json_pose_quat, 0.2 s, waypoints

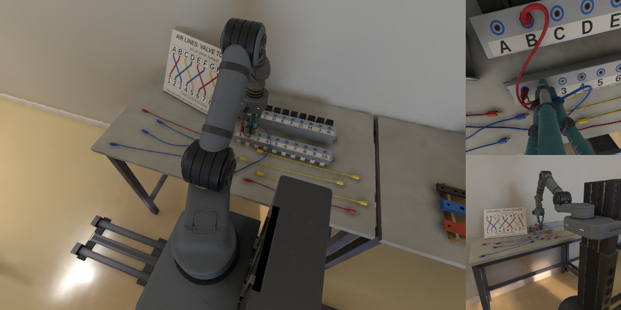R 100 -546 58, 0 1 -100, -86 -50 0, 12. Base. Camera -37 100 799, 19 -54 -82, -95 -32 0
{"arm": {"position": [0.100, -0.546, 0.058], "rotation": [0.003, -0.867, 0.499, 0.003], "gripper": 0.012}, "base": [0.000, 0.000, 0.000]}

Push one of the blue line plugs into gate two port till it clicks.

{"arm": {"position": [0.101, -0.546, 0.060], "rotation": [0.002, -0.867, 0.499, 0.002], "gripper": 0.000}}
